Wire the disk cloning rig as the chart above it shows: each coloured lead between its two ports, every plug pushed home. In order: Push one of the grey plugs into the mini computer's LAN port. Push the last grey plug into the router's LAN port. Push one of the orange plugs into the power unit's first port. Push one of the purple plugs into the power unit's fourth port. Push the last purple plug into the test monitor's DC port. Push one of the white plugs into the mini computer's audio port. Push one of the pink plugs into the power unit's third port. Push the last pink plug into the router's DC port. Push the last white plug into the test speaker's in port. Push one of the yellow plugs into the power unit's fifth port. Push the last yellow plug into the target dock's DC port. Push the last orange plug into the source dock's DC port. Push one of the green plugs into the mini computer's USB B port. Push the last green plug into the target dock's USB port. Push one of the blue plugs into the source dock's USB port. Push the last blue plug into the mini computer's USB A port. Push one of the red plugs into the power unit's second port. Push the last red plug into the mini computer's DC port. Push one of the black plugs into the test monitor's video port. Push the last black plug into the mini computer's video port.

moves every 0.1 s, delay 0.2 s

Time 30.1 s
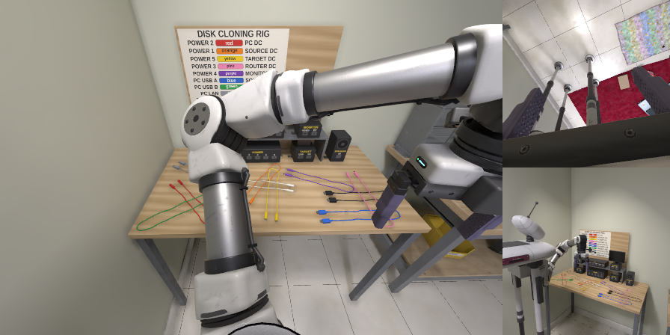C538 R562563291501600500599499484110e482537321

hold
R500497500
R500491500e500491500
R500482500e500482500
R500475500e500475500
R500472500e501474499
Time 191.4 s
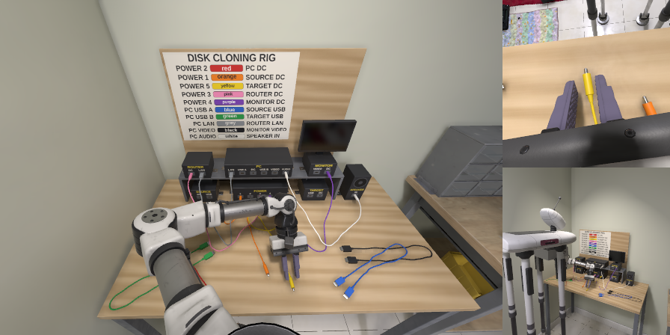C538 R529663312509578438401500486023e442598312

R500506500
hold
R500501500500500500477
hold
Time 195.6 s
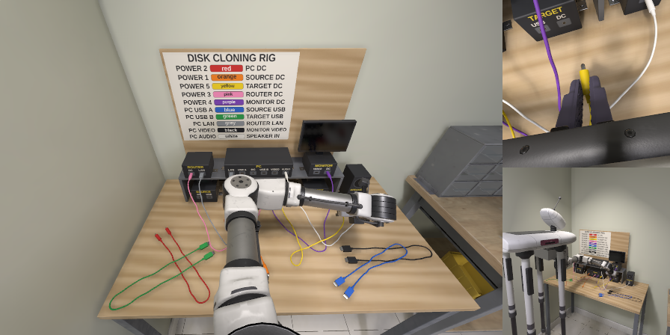C538 R582642364502578562600500496010e491591334

R484528539e492511498
R487521529
R492514519
R496507509
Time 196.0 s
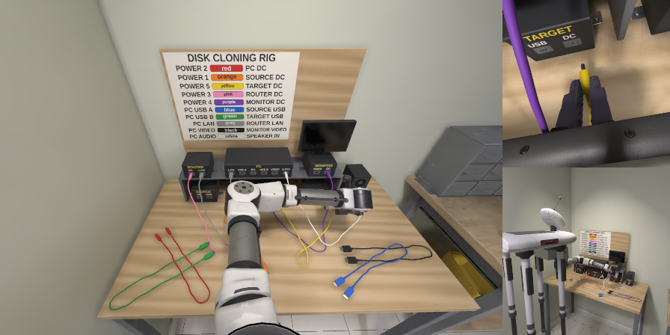C538 R579655383499578563600500502010e491595333

hold
hold
hold
R500501505500499501500
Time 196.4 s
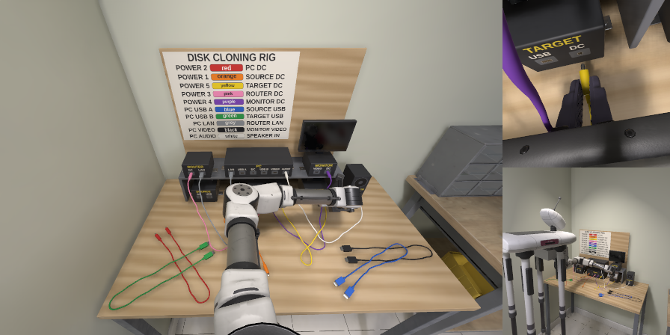C538 R577659389499578563600500501010e490597333

R501502509500498502500
R501502510
R500501508
R499500508
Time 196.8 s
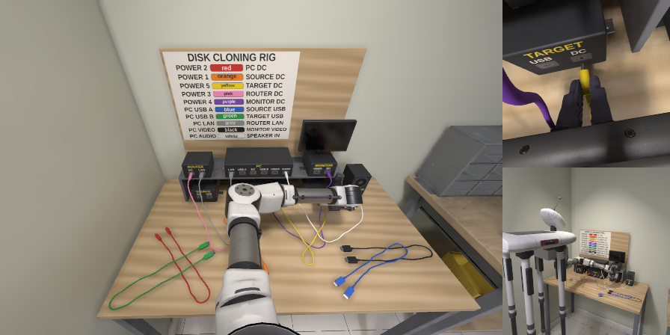C538 R577660392497578563600502503010e491597333

R500500508
R500500508
R500500509
R500500511
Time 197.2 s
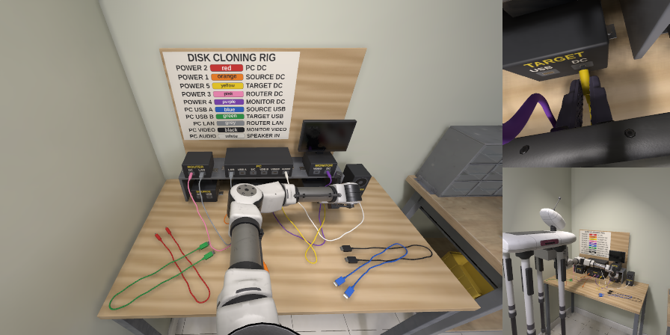C538 R577660394496578562600502503011e493597333

R500500513
hold
hold
R500500504e498497500
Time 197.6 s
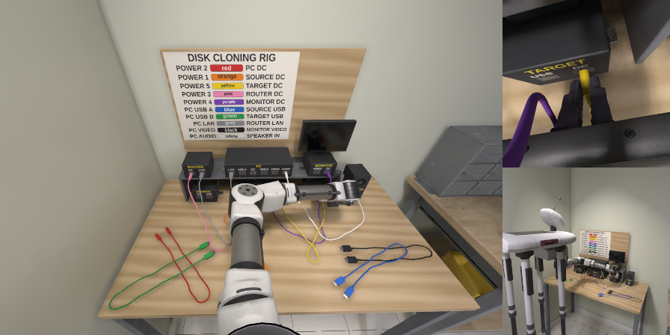C538 R577660396496579561600502503011e494597333

R499500500502500499513e497497500
R499500499
hold
R499500500501500500500
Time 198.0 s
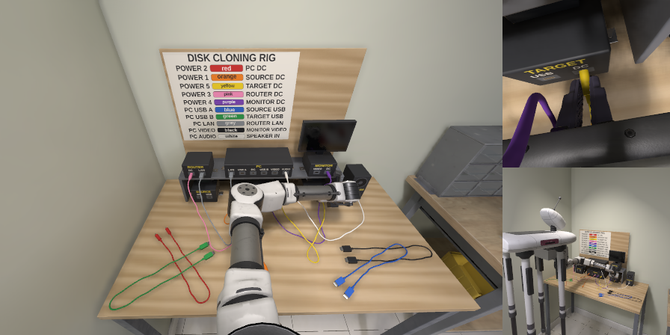C538 R576660395497579562600502503010e493597333

hold
R500500500
R500499498
R501493491
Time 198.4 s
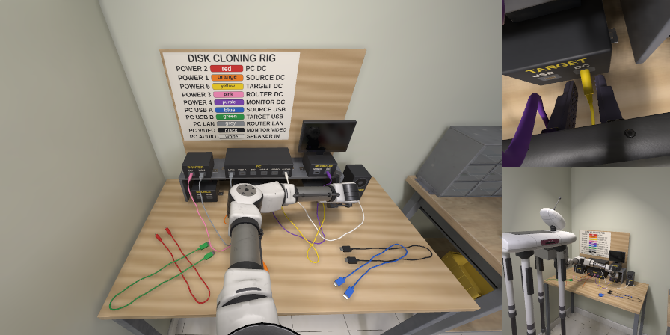C538 R576660395497578563600502503023e493597333

R501485481
R501474466e490487501
R501466454e489484501
R502461448500501501500e491482501
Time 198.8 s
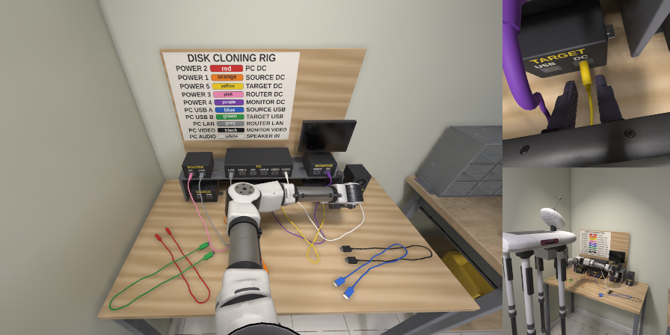C538 R576657390497578563600501503023e491596333

R501462448500502501500e494482501
R498469455500506501500e488483500
R492477464500512500500e477487497
R482486472500520500500e456491491
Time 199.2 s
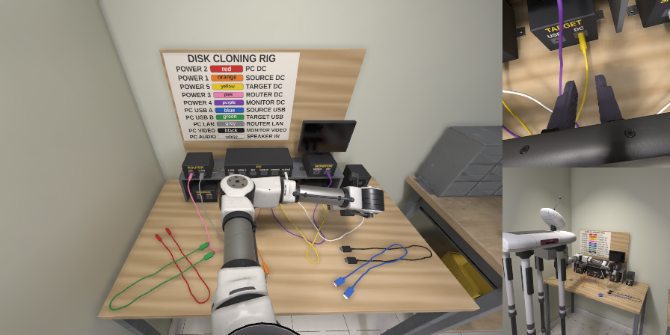C538 R577642370498577563600502501023e488590334

R474492476500528500500e439492484
R470497479500533500500e429491476
R469499481500536500500e426493467
R470498483500538500500e428490461
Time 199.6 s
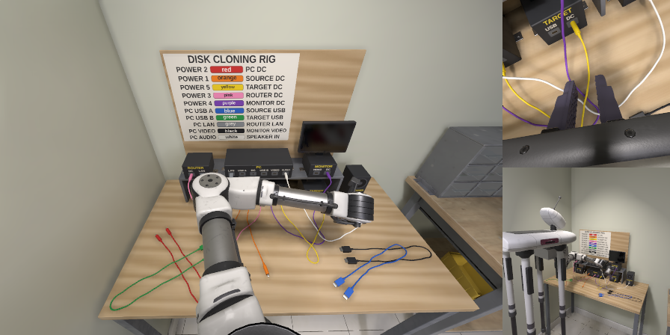C538 R571637360514577562597501476023e472586330

R470500483500538500500
R470502483500538500500
R471503484499538499500e455474458
R473502486500535499500e471465466
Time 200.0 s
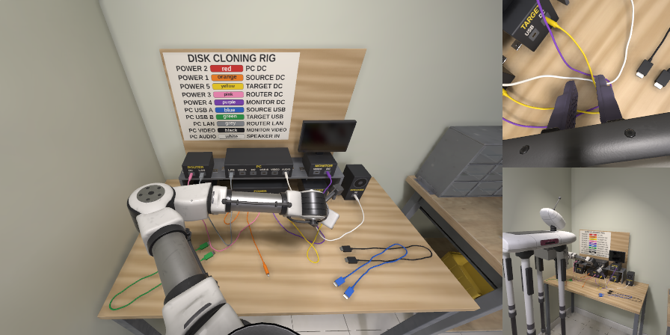C538 R557636352544578544569502428023e445581316

R474501489500532499500e479478473
R475502490500531500500e479511477
R473504489500533500500
R472505487500536499500
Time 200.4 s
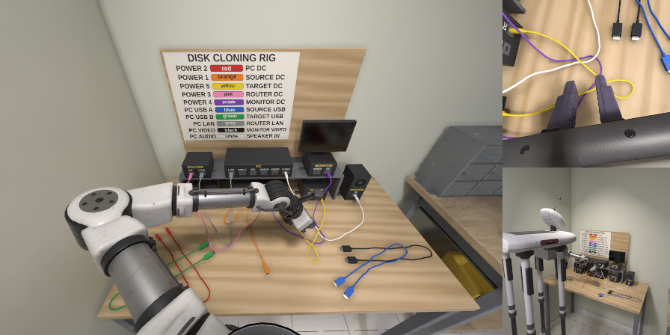C538 R546637346559578518528501404023e431571302

R471505485500538499500
R471506485500538500500e500525499
R471508485501538501500e505516505
R471509485501538501500e508509510
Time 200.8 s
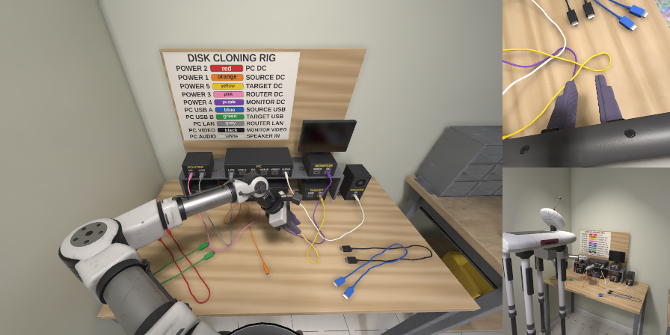C538 R535639341562578487480500402023e425586295

R471510485500539501500e510506513
R470512484500538501500e511504514
R469514484500537501500e510504512
R468519482500534501500e507504508
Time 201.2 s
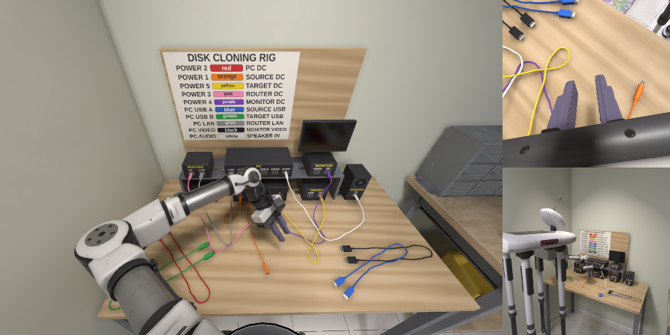C538 R523643334547578458433501425023e427591298

R468524481500529501500e502505502
R473527482501520501500e499508497
R482527486501511501500e497509494
R491521492
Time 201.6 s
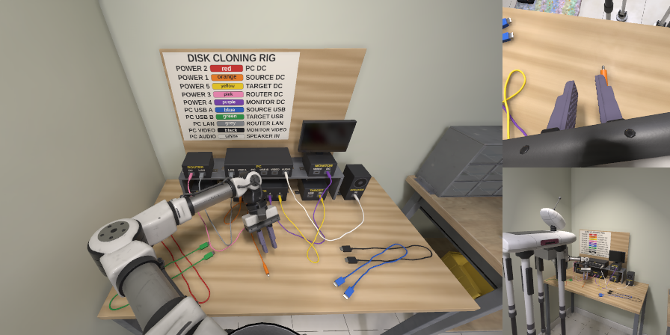C538 R511650327525577442408501460023e430593300

R497512497
hold
R500500500
hold
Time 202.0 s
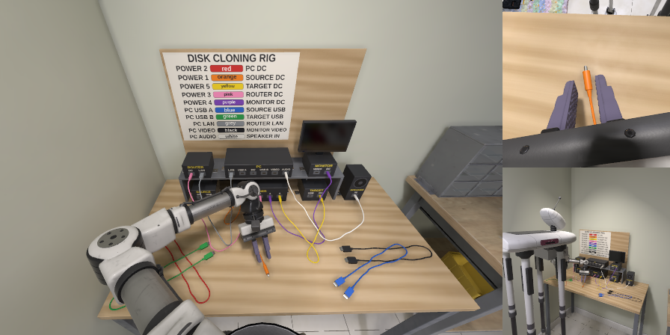C538 R507658324522578441406500466023e429596298

R500500499
R502506496500501500500
R505514493500502500500
R505521493500502500500
R503523496500502500500e504508503
R501520499e504507503
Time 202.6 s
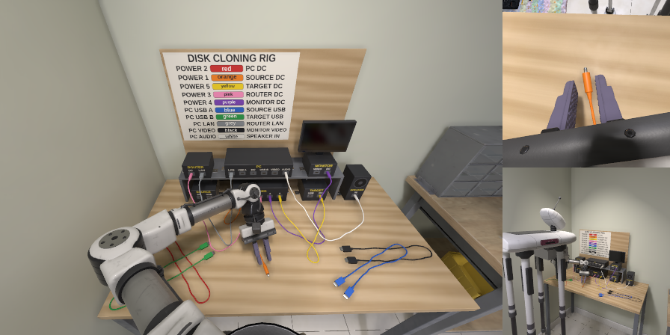C538 R508660323521578441406500467023e429598298

R500515500
R500508500
hold
hold
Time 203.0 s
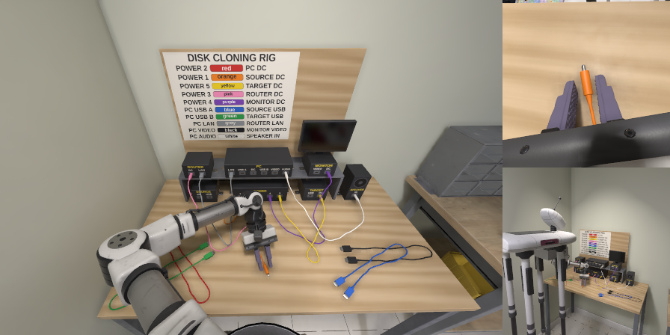C538 R509668321519578440405500469023e430601299

R500502500500500500477
hold
hold
hold
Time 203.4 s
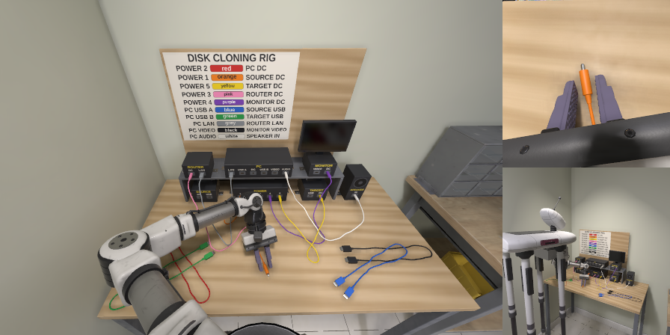C538 R509668322519578440405500469023e431601299

hold
hold
hold
hold
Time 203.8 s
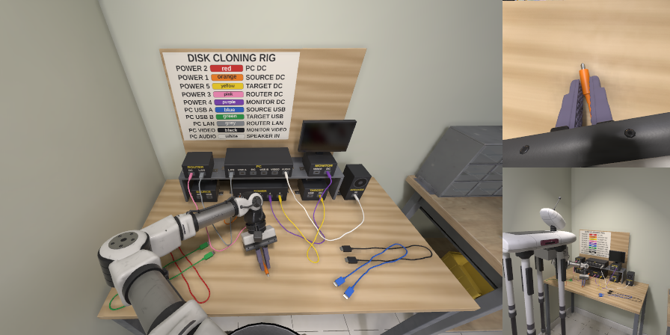C538 R509668322519578440405500469011e431601299

R501492500
R500481500500499500500
R495467501500496500500e491482494
R489459503500492500500e486476488
R481457506500483500500
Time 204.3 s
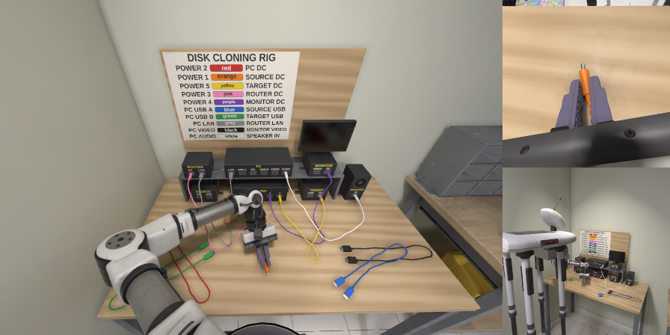C538 R509663322520578440405500468010e430600299

R474461509499475500500
R470469510499469500500
R470475510499466499500e475490450
R469481511499465499500e478489449
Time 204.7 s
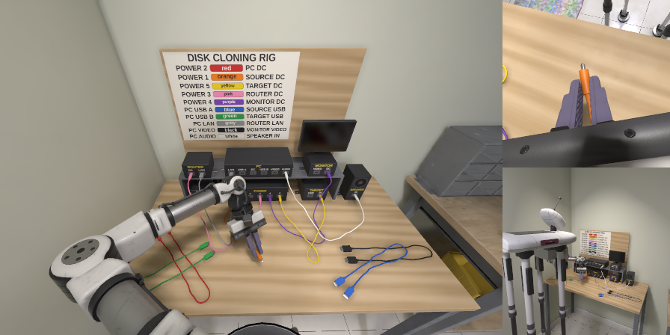C538 R501647324534578448417500445010e422592289

R468484512500465500500e482491449
R468487512500464500500e486493450
R468489512500464500500e489494450
R467491512499464500500e492494452
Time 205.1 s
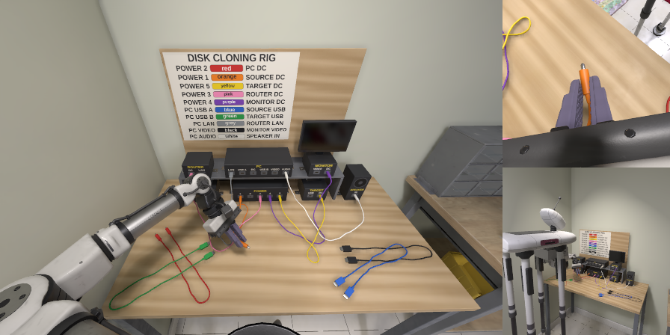C538 R488640329555578470452500412010e413588270

R467492513500465499500e495494454
R466494513500465499500e497492455
R466495514500464500500
R466497514500464500500
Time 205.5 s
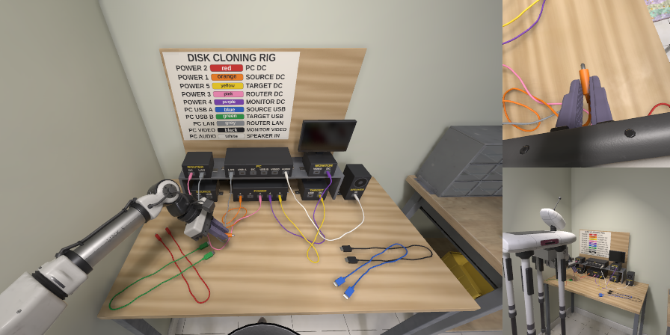C538 R475636334563578500500500400010e410585250

R467497515500464500500
R467499514500465500500e503484472
R467500515500464500500e504477478
R467501515500464500500e504473482
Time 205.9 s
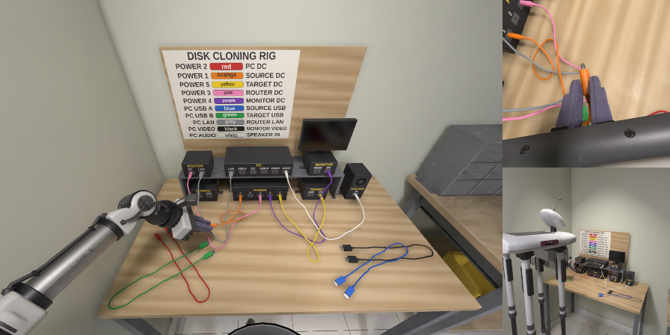C538 R462634340555578530549500413010e410581235

R468504516500464499500e505468492
R468503518500465500500e505459501
R468506518499465500500e506454513
R469507521500466500500e506459523
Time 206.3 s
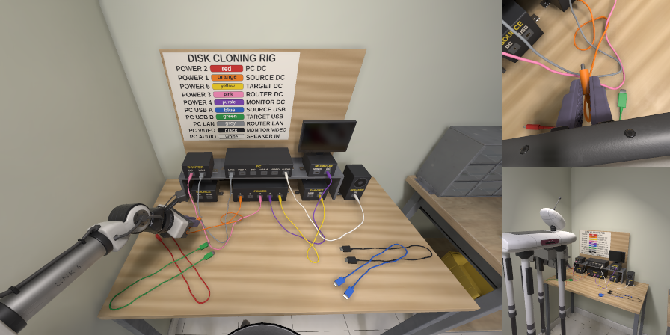C538 R450636345537578551581500441010e411572228

R470511525500468499500e502477529
R477516530500475499500
R484522535500481500500
R493529544500489500500
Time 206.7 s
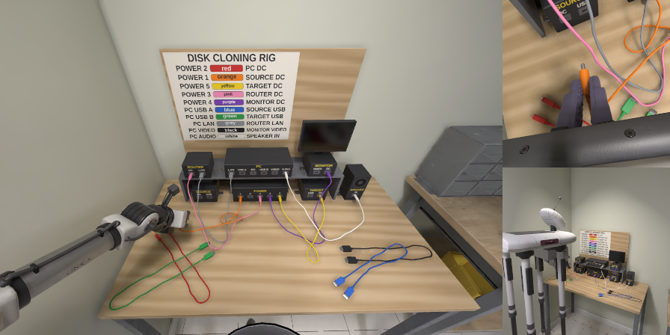C538 R436639355508577563599499489010e413558235

R499534551e496538552
R506535550499498500500e501534554
R512531544e504529546
R512524533
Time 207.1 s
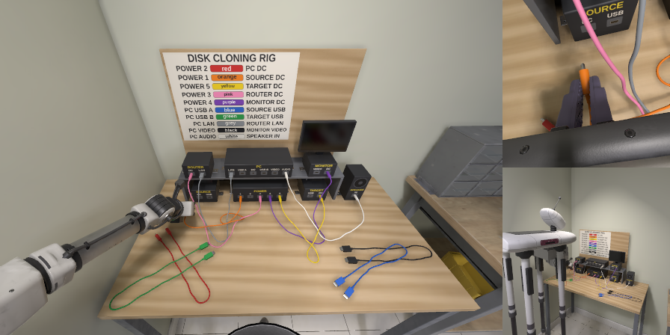C538 R434651373500577563600499501010e411569252

R508517523
R504509512
hold
hold
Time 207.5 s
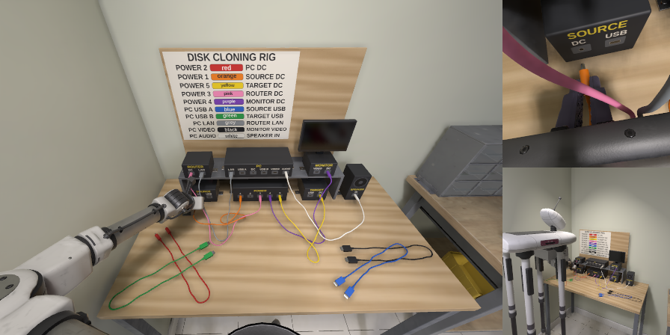C538 R438658384499578563600499502010e412578267

R500500500
hold
R500501502
R500503506500500501500
R499505510500501502500
R499504511
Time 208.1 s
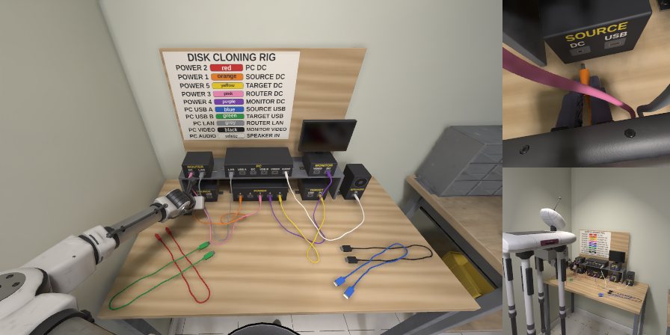C538 R438659385499578563600499502010e413579269

R499501510500500501500
R500500509
R500500508
R500500508
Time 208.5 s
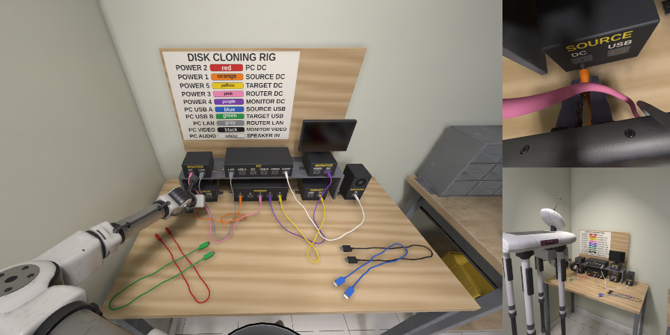C538 R438661390498578563600501501010e414581272

R500500510
R500500512e504498511
R500500512
R500500510
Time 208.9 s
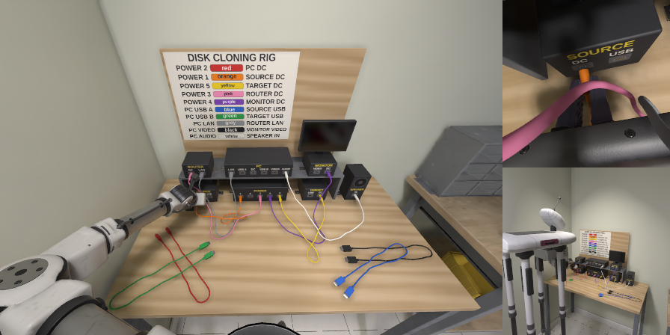C538 R438661392498578562600501502011e415581275

hold
hold
R500500504
R500500500503500500513
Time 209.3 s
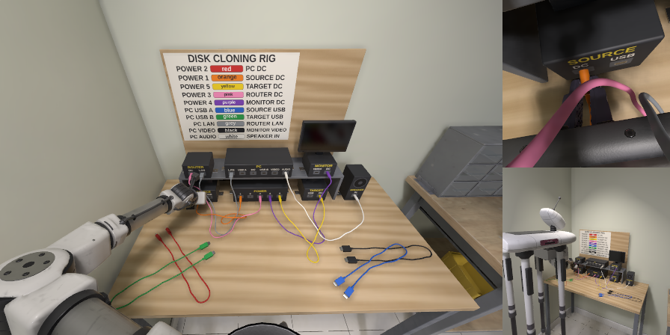C538 R438661393498579561600501502010e415580277

R500500499502500500500
hold
hold
hold
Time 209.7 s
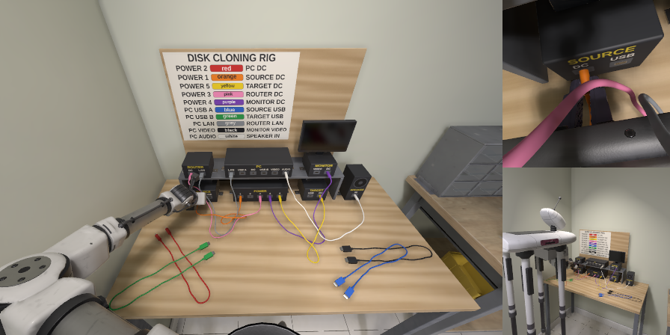C538 R438661393498578563600502502010e415581275

hold
hold
hold
R500499499
R500494491
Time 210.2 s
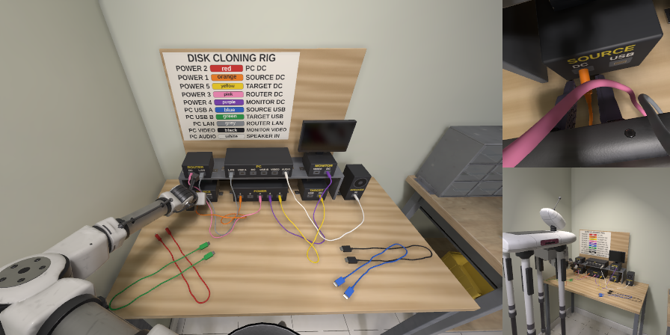C538 R438661392498578563600502502023e415581275

R501486481
R501475467e492478469
R501467457500500500506e492469459
R501464451
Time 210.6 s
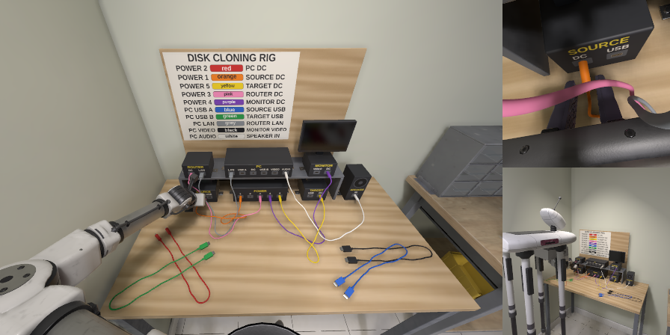C538 R438657387498577563600502502023e414579271

R502465452499502500500
R502470459498508500500
R502477465496515500500
R502487469494521501500e505475474
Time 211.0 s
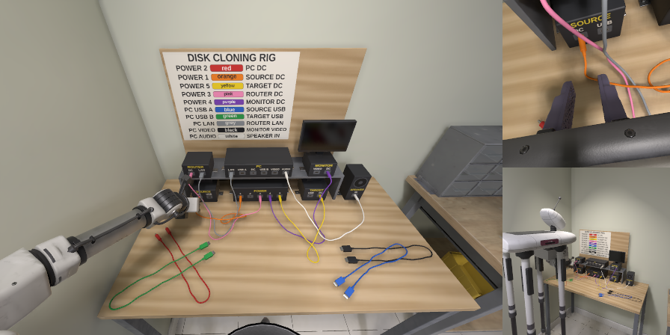C538 R438643369498578563600502500029e411567254

R502495469494526501500e499505471
R505504469493530501500
R507512469493532502500
R510518471493534504500e495529491
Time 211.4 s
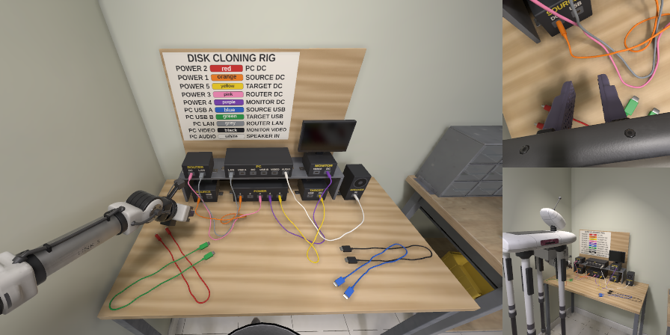C538 R439639357512582556597502476029e412558242

R510524473493534504500e496524501
R511527478494531504500
R512530483495526504500
R511529489497518504500
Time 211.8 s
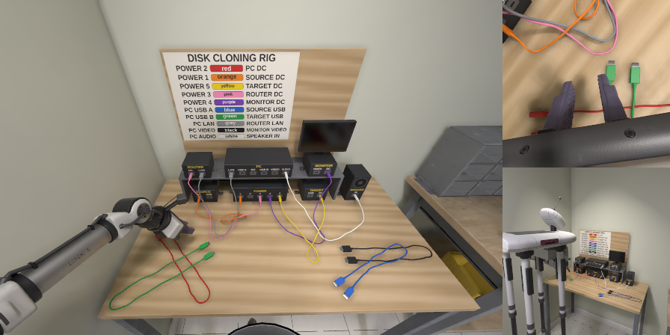C538 R443646344532588535573501431029e410570237

R510526495498510502500
R506517499e500505509
R503508500e500499505
Re500497501
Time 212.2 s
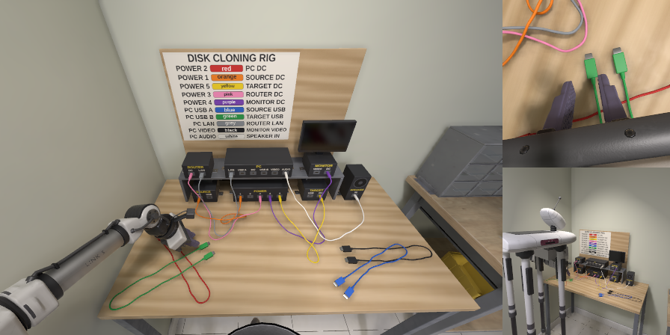C538 R447657340536590524555500417029e410577241

hold
hold
R506507502
R512514504500501501500
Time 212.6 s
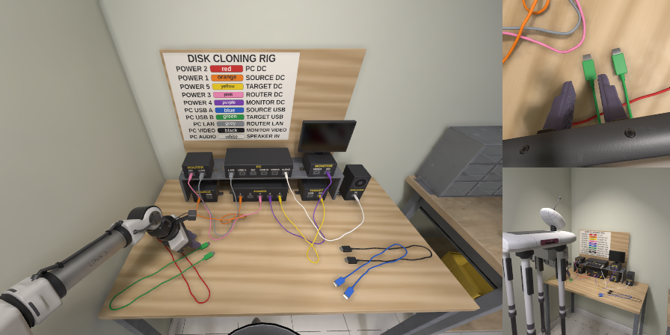C538 R448658340536590524555500417029e410577242

R512521504
R507523503
R503521501
R501515500
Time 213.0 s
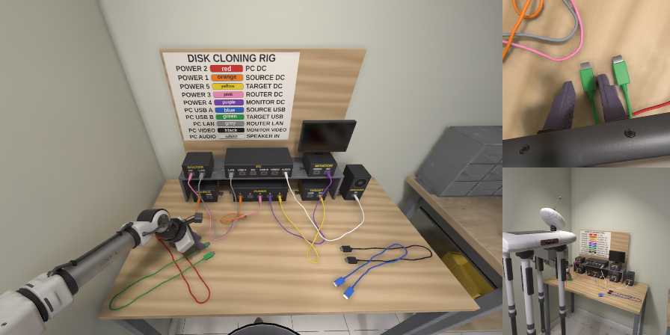C538 R451664342535591523555500416029e409579245

R500508500
hold
R500503500500500500471
hold
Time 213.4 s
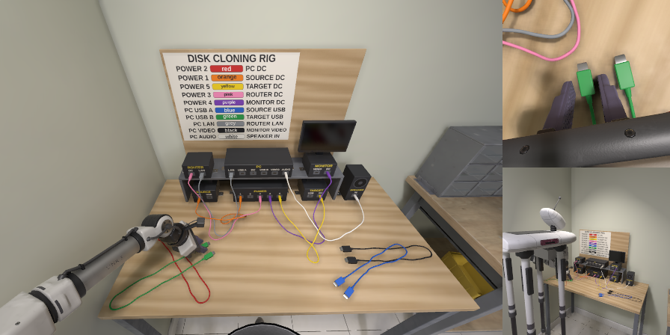C538 R452669342535591523555500416030e409583246

hold
hold
hold
hold
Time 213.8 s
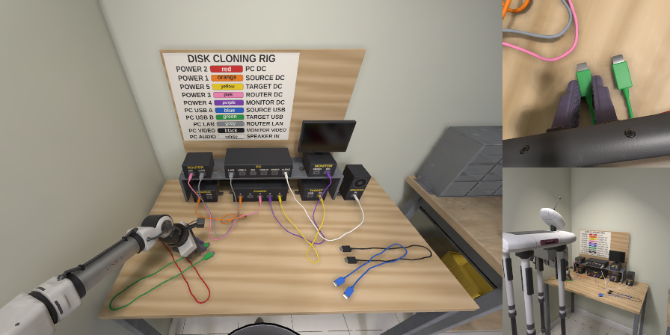C538 R452669341536591523555500416016e409584246

hold
hold
R499493502
R500482502
R504465501500498500500e501476498
